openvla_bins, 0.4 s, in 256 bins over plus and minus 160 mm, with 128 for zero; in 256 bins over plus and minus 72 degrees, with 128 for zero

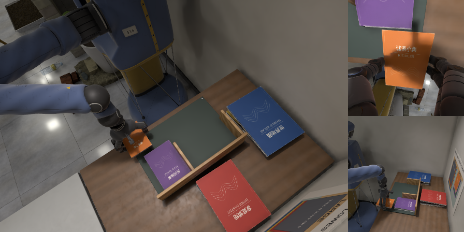R -186 105 995, 16 40 90, -82 57 -10, 101, tips 0 -63 177, 15 60 178, -15 60 178. Base. Camera 992, -10 -43 -90

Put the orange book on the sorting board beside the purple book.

126 133 135 128 128 128 145 128 128 128 128 128 128 128 128 128 128 128 128
